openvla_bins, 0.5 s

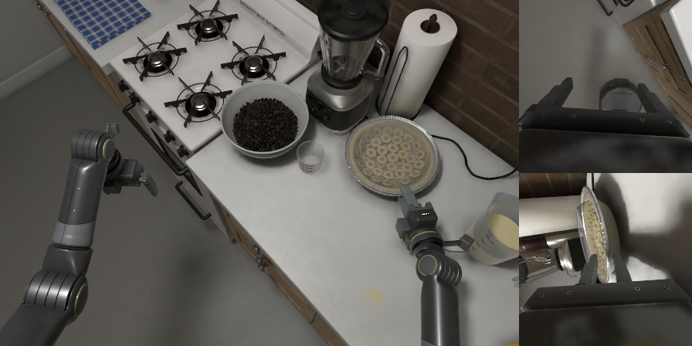R 350 55 934, -5 -68 73, 9 73 68, 26. L -320 42 961, 6 45 89, 100 4 -9, 110. Camera 1836, -7 -45 -89

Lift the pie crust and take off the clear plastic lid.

127 123 135 127 128 128 61 128 128 128 128 128 128 255
